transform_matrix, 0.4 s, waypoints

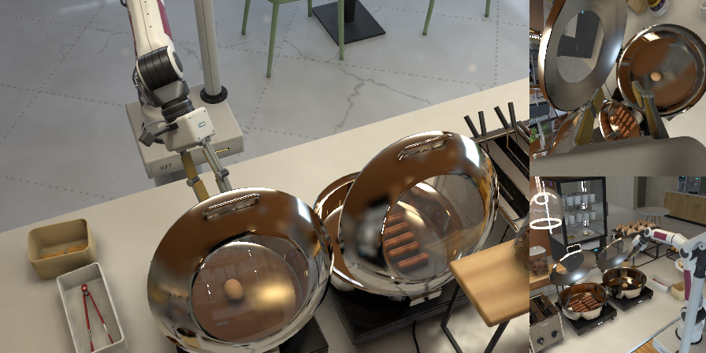R 633 -12 415, 66 14 -74, -57 -55 -61, 62. Camera 1410 -172 1390, -62 21 -76, 35 94 -2
matrix: 0.496 -0.568 0.657 0.633 -0.820 -0.555 0.140 -0.012 0.285 -0.608 -0.741 0.415; gripper: 0.062

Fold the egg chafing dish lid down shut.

matrix: 0.072 -0.557 0.828 0.656 -0.995 -0.091 0.026 -0.013 0.061 -0.826 -0.561 0.568
